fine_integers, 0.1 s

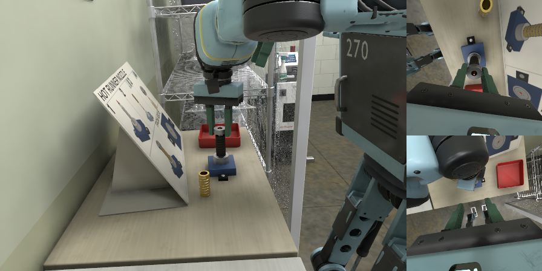R 306 -61 280, 35 0 -94, 0 -100 0, 48. L 402 -61 111, 0 0 -100, 91 -41 0, 32. Base. Camera 440 609 375, 1 -93 -38, -100 2 -6
30573,-6068,28013,30907,-25,5531,4844,40171,-6127,11061,-26365,-17059,-52,3182,0,0,0

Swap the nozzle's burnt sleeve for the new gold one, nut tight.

30557,-6065,27984,30906,-27,5520,4884,40165,-6119,11461,-23705,-20720,-40,0,0,3,0
